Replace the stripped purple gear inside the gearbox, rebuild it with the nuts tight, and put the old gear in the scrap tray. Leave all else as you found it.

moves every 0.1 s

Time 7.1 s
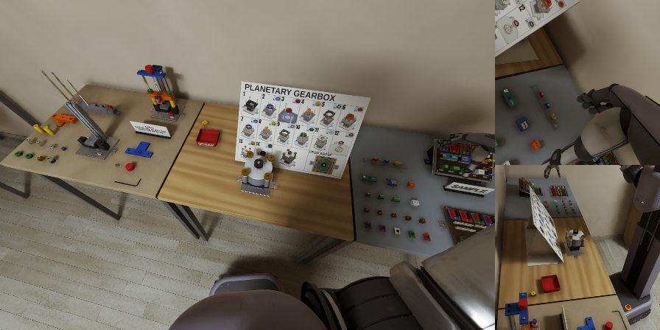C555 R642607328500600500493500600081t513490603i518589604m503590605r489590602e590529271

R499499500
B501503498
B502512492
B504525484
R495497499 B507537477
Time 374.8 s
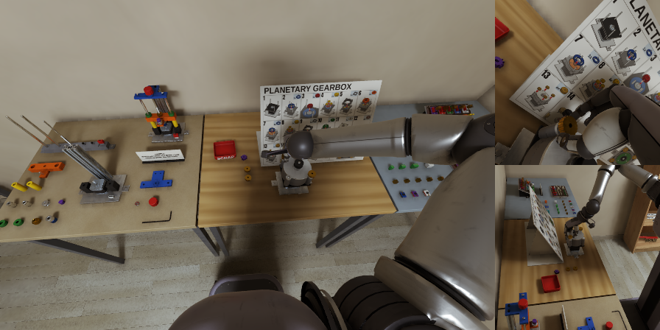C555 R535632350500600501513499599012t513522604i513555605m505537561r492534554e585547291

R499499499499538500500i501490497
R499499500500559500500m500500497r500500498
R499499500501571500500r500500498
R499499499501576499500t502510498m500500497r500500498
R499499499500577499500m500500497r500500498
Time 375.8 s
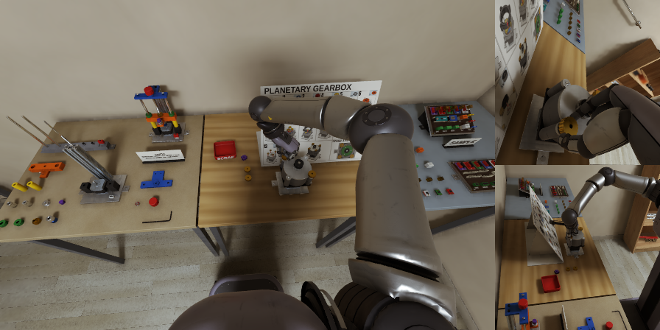C555 R535632350500600500585500447012t511522604i513554605m506537554r492534548e557558308

R499499499500578500500
R499500500500578500500
R500500500500578500500t503509498r500501499
R500500500500578500500
R500500500500578500500
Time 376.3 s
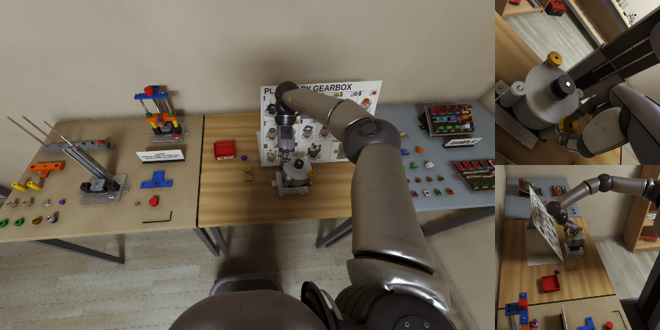C555 R535633349500600501501501400012t512522604i513555605m506538553r492535547e558567308

R501499500500578500500
R501499500500578500500
R501499500500578501500
R500499500500579501500
R501499500501579501500
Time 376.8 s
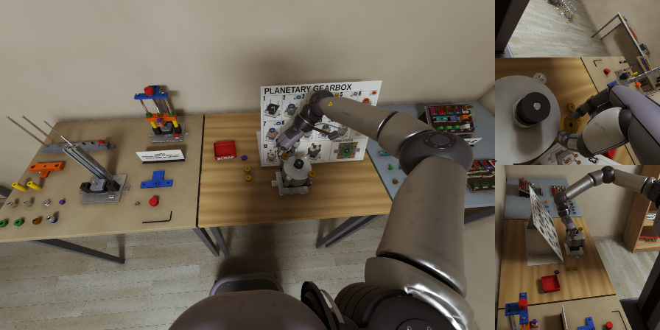C555 R535633350502600500406501466011t513523604i512556605m506538553r492536547e580565299

R500500499501579501500
R500499499501565502500
R499499498501541502500
R499499499501519502500
hold
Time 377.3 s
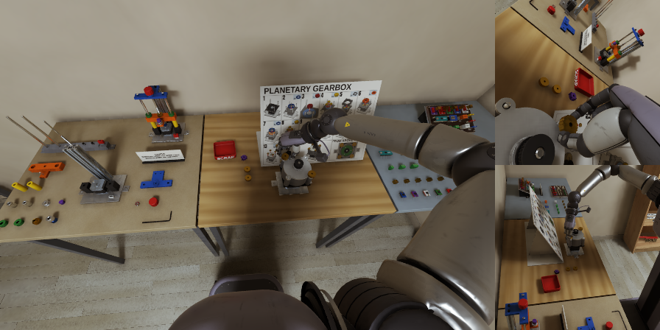C555 R535632350500600499406500534011t513523604i512556605m506538553r492536547e592558287

hold
hold
R499499499501494500500t501506499i501492498
R499499499500485499500t500502500i500497500
R500497499500465499500t500499500i500501500
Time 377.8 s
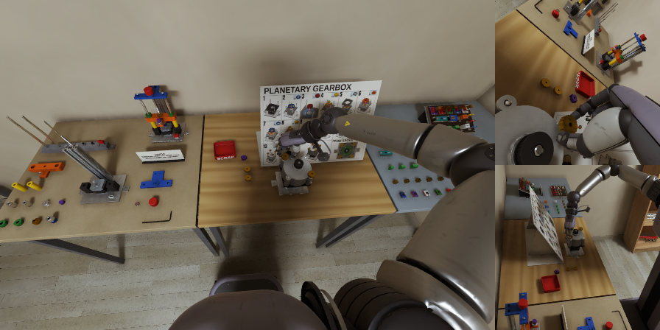C555 R535632350500600500404500529012t513523604i512556606m506538553r492536547e592559288

R500495499500446499500t500498500i500502500
R499493499500432500500t500496500i500503500
R498493499500426501500t500497500
R498494498499424501500
R498496498499424501500
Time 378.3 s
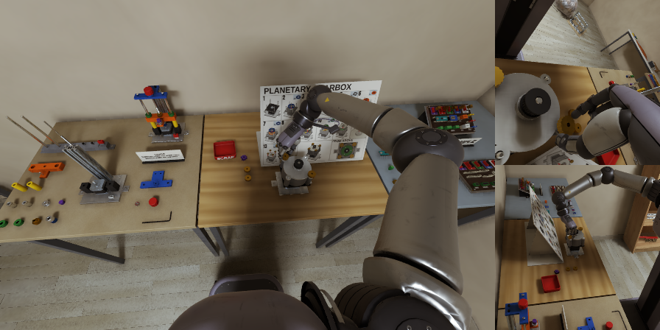C555 R535631350501600501425501434017t513519604i512560606m506538553r492536547e577565300

R498498498499424500500m500499502r500499502
R499498498499424500500m500499505r500499504
R499498498499423499500r500499506
R500498499500423499500t499499500m500500505r500499505
R500498499500424499500m500500502r500499505
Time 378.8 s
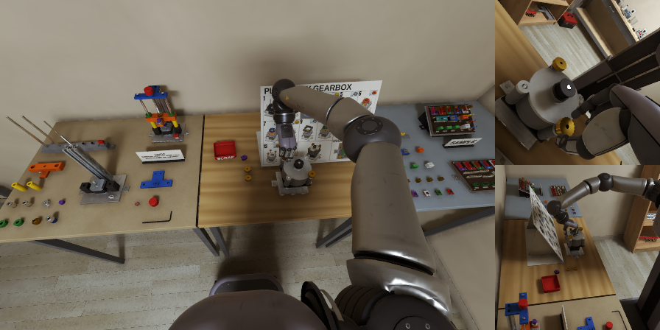C555 R535630350499600501525501403017t513519604i512560606m506537558r492534553e558566308

R500499499500424499500m500500502
R500498499500424499500m500500502
R499498499500424499500
R499499499500424499500
R499499499500424499500i500500499m499500502
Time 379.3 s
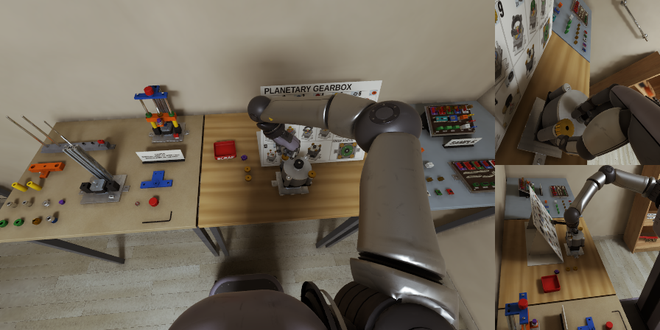C555 R535630350500600501598500478017t512519604i512560606m506537561r492533555e559556307

R499499499499424500500
R499499499499424500500
R498501498499424500500m500500501
R498502498500424499500
R498504498500424499500e550497469
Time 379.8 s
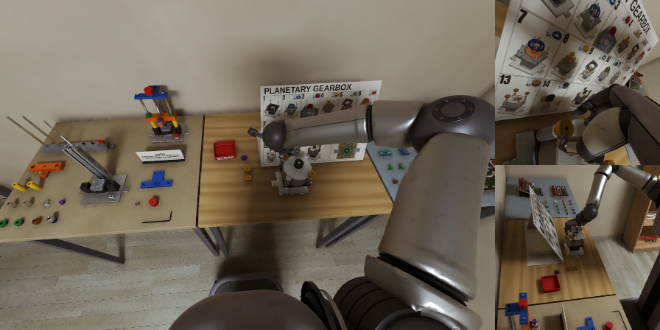C555 R535631350500600500564500577017t512518604i512560605m505537562r492533555e573548299

R498505498500428500500
R498504498501448500500
R498502498501471500500
R498500499
hold
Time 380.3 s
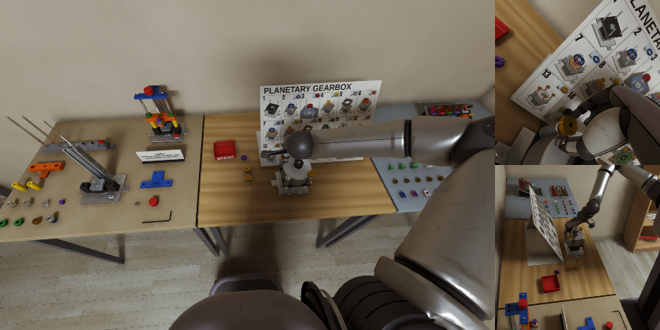C555 R534632350500600500513500599017t512518604i512560605m505537562r492533555e585548291

hold
hold
Rt500505500i500496500
hold
Rt500505500
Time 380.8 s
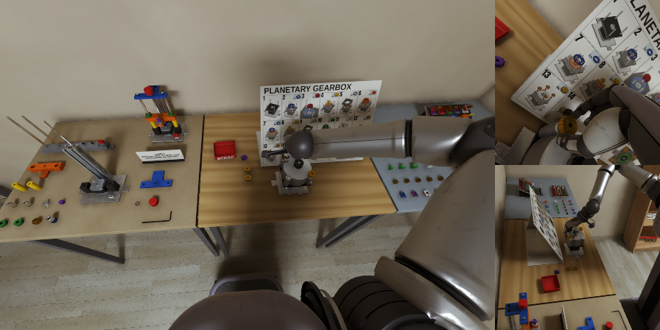C555 R535632350500600500512500599013t512521605i512558605m505536562r492533555e586548291

Rt500499500i500496500
Rt500499500i500496500
Rt500502500i500499500
Rt501507499i501496499m500500499r500500499
Rt501510498i501493498m500500497r500500497
R499500499500514500500t501508498i501494498
R499500500500537500500t501508498i501493498m500500497
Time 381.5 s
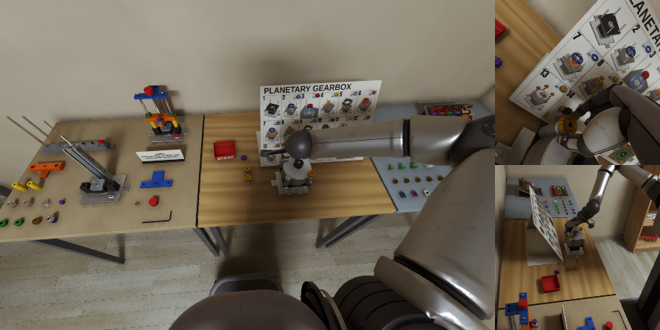C555 R535632350500600500520500598011t512523604i513556605m505537560r492533553e585548291

R499500500500559500500m500500497r500500498
R499499500500572500500r500500498
R499499500500576499500t502510498i501493499m500500497r500500498e453512530
R499499499500578499500t503512497i501492498r500500498
R499500499500578499500m500500497r500500498
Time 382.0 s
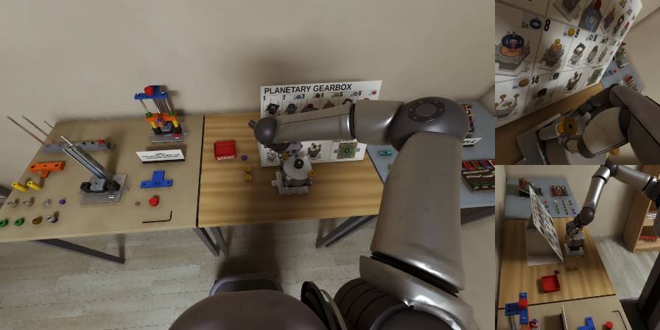C555 R535632350499600500590501544011t511521605i513554605m505537556r492534550e569551303

R499500499500578499500r500501498
R499500499500578499500m500500498
R499500499500578500500
R499500499500579500500
R500500500500579500500m500501499r500501499
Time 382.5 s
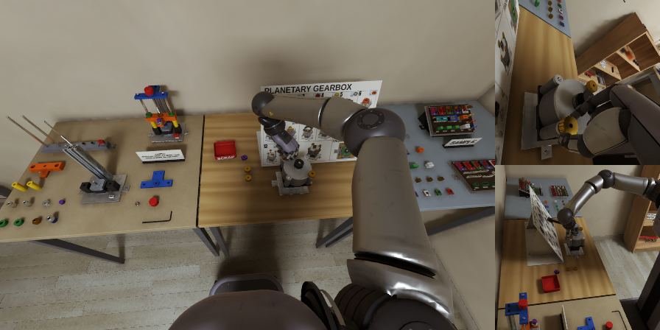C555 R535633349500600500571500430011t511522604i513555605m505537554r492534548e557561309

R500500500500578500500
R500500500500578500500
R500499500500578500500
R501500500500579500500
R501500500500579501500
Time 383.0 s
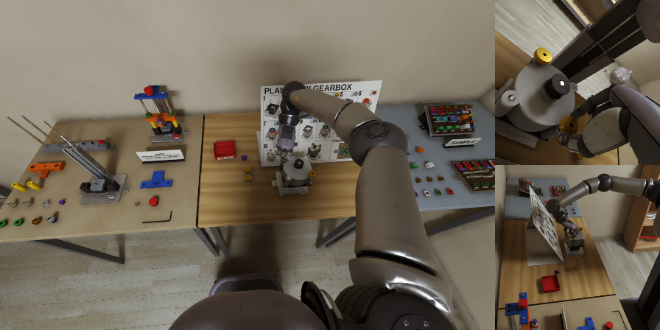C555 R535633350501600501479501402011t512523604i513556605m505538553r492535547e562568308

R501499499500579501500t504510498r499501499
R500499499500579501500
R500499499500579501500
R500499499500579501500
R500500499501579501500
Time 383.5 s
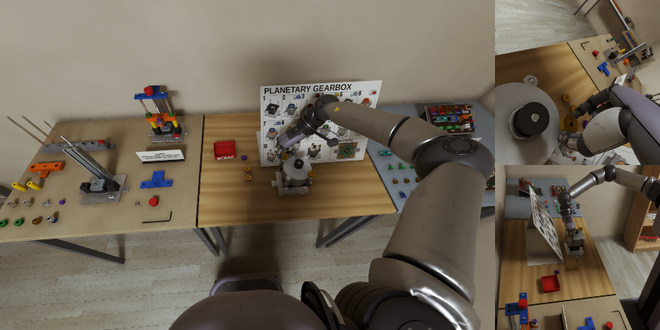C555 R535633350502600500401502488011t513524604i513556605m505538553r491536547e585564295

R499499499501565502500
R499499498501541503500
hold
hold
hold
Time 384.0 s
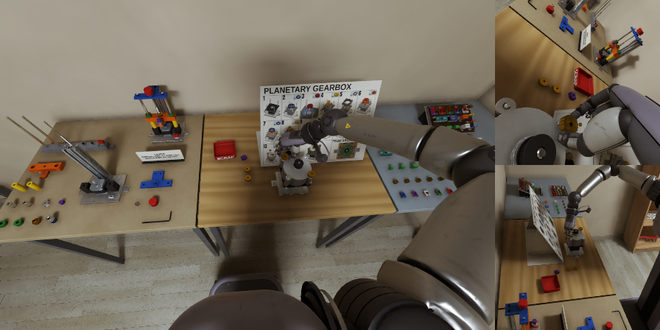C555 R534633350500600500406500535011t513524604i513556605m505538553r491536547e593559287

hold
R499499499501494499500t502507498i500492498
R499499499500485499500t501502500i500497500
R499497499500466499500t500499500i500501500
R499495499500446499500t500498500i501502500
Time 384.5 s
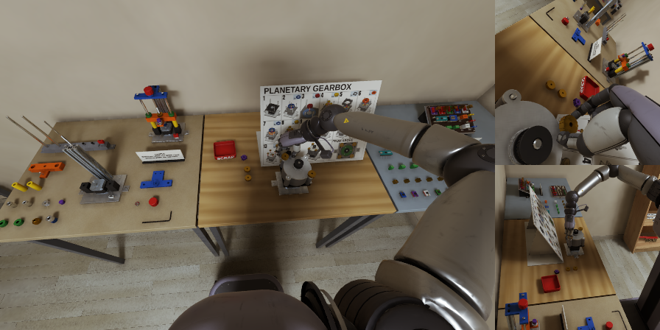C555 R535632350501600500401501512013t513523605i512558605m505538553r491536547e592561289

R499494499500432500500t500497500i501502500
R498493499500426501500
R498494499499424501500
R498496498499424501500
R499498498499424500500t500498500m500499503r500499502
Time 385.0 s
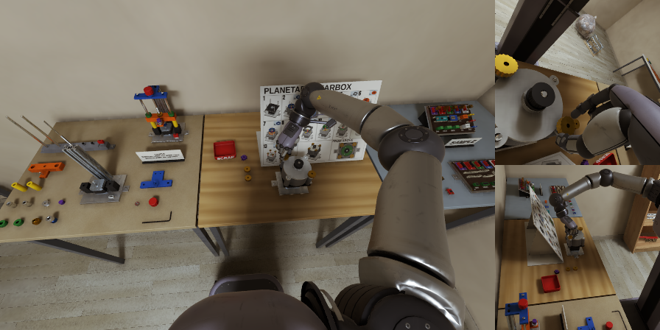C555 R535631350500600501441501419016t513520605i513560605m505538553r491536547e573566303

R499498498499424500500m500499506r501498505
R500498499499423499500m500499506r501498506
R500498499500423499500m500500505r501498506
R500498500500423499500m500500504r500499504e480482503
R499498499500424499500r500500503
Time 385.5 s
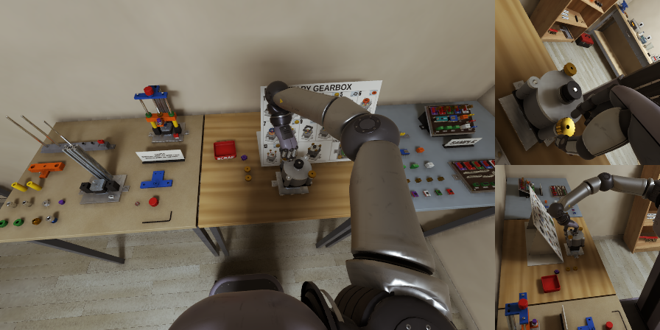C555 R535631350499600501545501411017t513519605i513560605m505536561r492533554e557565309

R499498499500424499500
R500499499500424499500m500500501
R500499499500424499500
R499499499500424499500
R499498499499424499500
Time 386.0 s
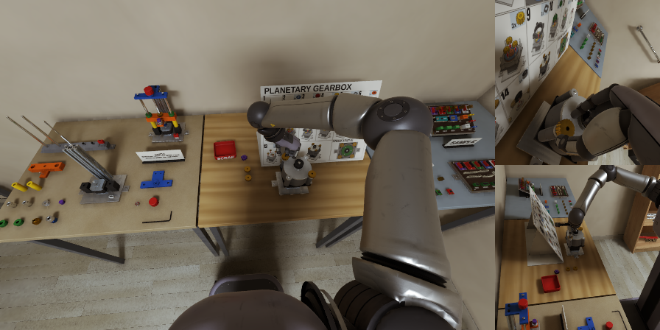C555 R535631350500600501599500489017t513518605i513560605m505536562r492534555e560554306

R499499498499424500500
R498501498499424500500
R498503498500424500500
R498504498500424500500
R498505498500428500500
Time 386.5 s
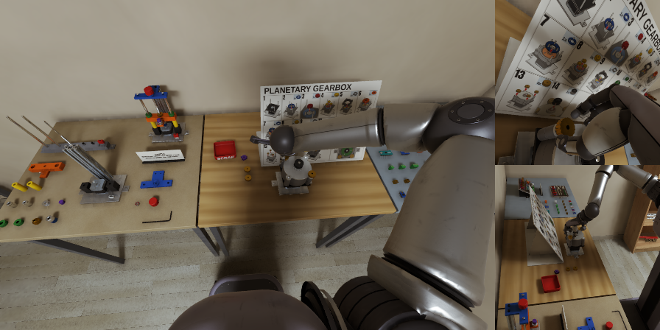C555 R535632350500600499546501589017t513518605i513560605m505536562r492534555e577547297

R498504498501448499500i499500500
hold
R498500499501489500500
hold
hold
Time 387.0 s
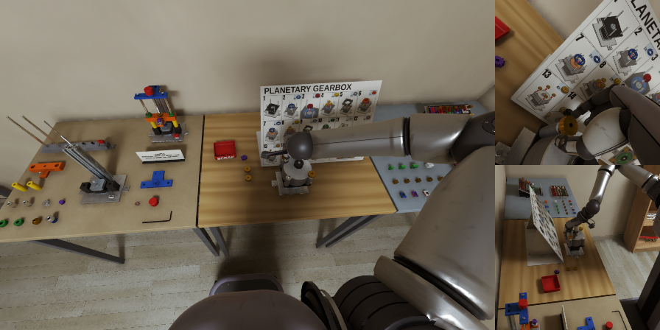C555 R535633350500600500512500599017t513518605i512560605m505536562r492534555e585547291

hold
Rt499505500i500494500
hold
Rt500505500
Rt500501500i500498500
Rt501505499i501494499
Rt501509498i502490497m500500498r500500498
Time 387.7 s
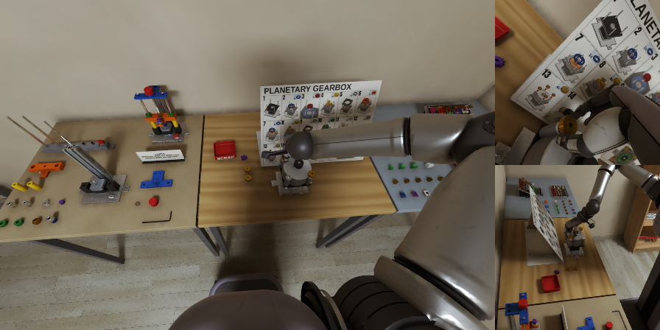C555 R535633350500600500513500599012t512521605i512556606m505536562r492534555e585547291

R499499500500514500500t501510497i502489496m500500497
R499499500499537500500t501511497i502488496r500500497
R499499500499559500500i501489497m500500497e463504527
R498499499500571499500m500500497r500500498
R498499499501576499500r500500498
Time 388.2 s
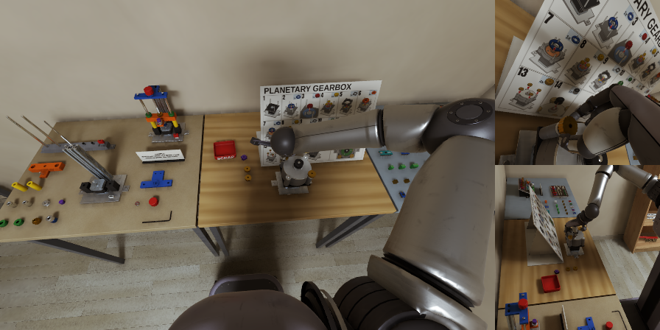C555 R535633350499600499562501578011t511521604i513554605m505536558r492534552e575547299

R499499499501578499500
R499499499500578499500t504512498i501491498m500500497r500500498
R498499499500578500500
R498499499500578500500r500500498
R499500499500578500500
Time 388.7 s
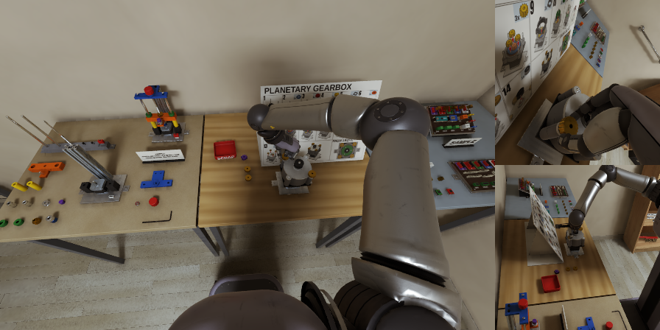C555 R535633350500600500599500490011t510522605i513554606m506536555r492534550e559555307

R499500499500578500500t505512497m500501499r500501498
R499500500500578500500
R500500500500578500500
R500500500500579500500
R501500500500579500500i502489497m500500499r499501499
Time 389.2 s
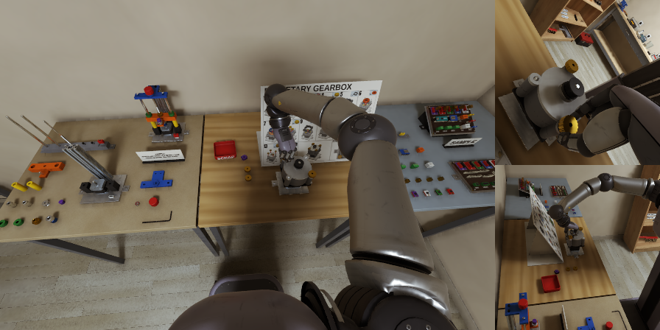C555 R534633349500600501523501403011t512523605i512555606m506537553r492535548e556565309

R501500500500579500500
R501500500500579501500
R502499500500579501500
R502499500500579501500
R501499499500579501500
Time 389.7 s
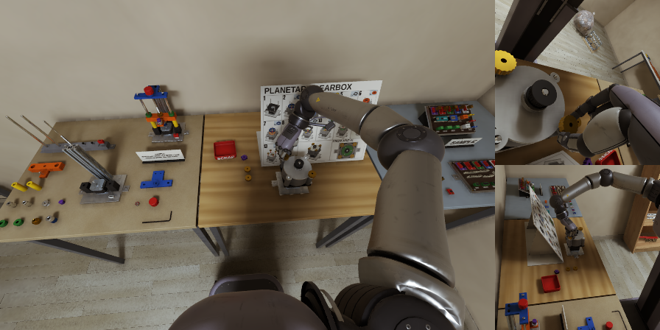C555 R534633350501600501423501437011t512523604i513555606m506537553r491536547e575565302

R501499499500579501500
R501499499501579501500
R500499498501566502500
R499499498501541503500
R499499498
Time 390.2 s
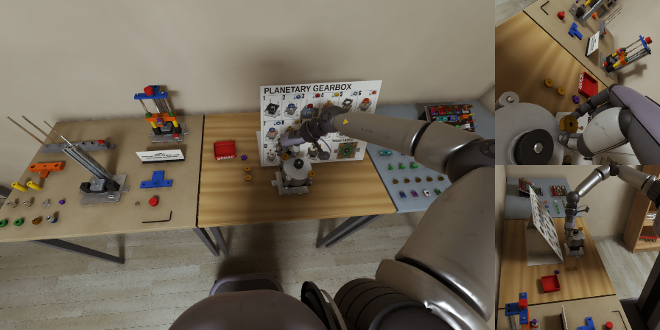C555 R535633350502600500403502525011t512523604i513556606m506537553r491536547e592558288

hold
R499499498501502500500
hold
hold
hold
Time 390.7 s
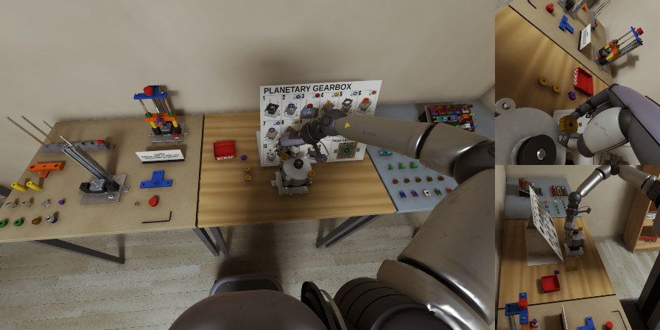C555 R534633350500600500406500535011t512523604i513555606m506537553r491536547e592557287

R499499498500494500500t503507499i501491498
R499499498500485499500t501503499i500497499
R500497499500465499500t500499500i500501500
R500495499500446499500t500498500i500502500
R500493499500432500500t500497500i501503500
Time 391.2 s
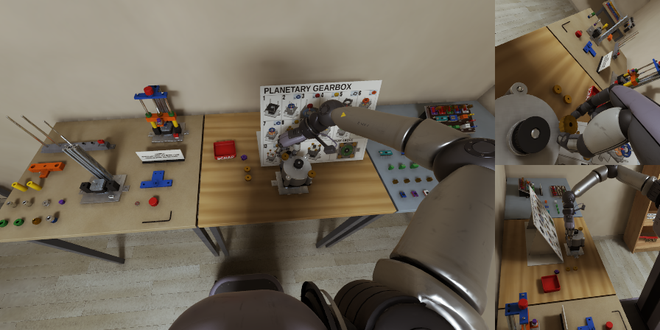C555 R535632350501600500400501503013t512522604i512558606m506537553r491536547e589561292

R499493499500426501500t500496500i501503500
R499495499499424501500t500497500
R498497498499424501500
R498498498499424500500m500499504r500499503
R499498498499424500500m500500505r501498505
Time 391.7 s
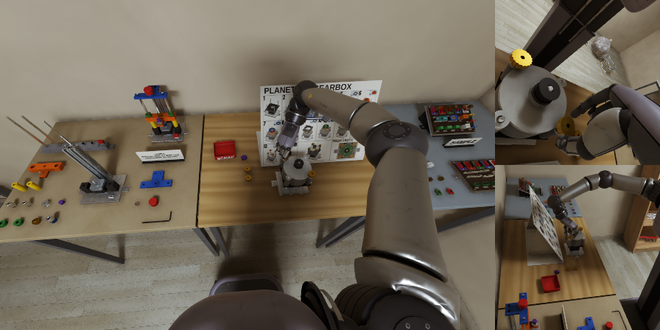C555 R535631350500600501450500413018t512518604i513561606m506537553r491536547e567566305

R500498498499424499500i499499499m500500505r501498506
R500498499500424499500m500500505r501499505
R500498499500424499500m500500505r500500504
R500498499500423499500
R500498499500423499500
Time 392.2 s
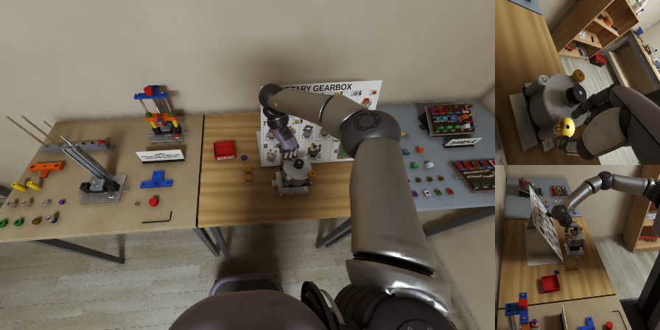C555 R535631350500600501563500423018t512518604i512560605m506537561r492534555e556562309

R500499499500424499500r500500501
R499499499499424500500
R499499499499424500500
R499498499500424500500
R499499499500424500500
